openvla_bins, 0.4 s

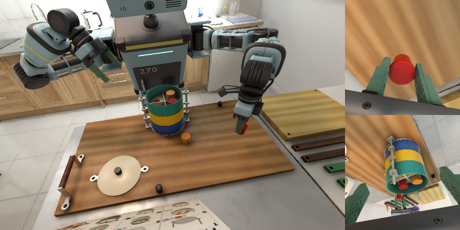R -234 -170 633, 58 66 48, 14 -66 74, 110. L 249 39 595, 7 75 66, 57 -57 59, 37. Base. Camera 1410, -7 -75 -66

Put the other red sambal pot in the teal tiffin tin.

128 128 128 128 128 128 255 70 81 124 128 128 128 80 128 128 128
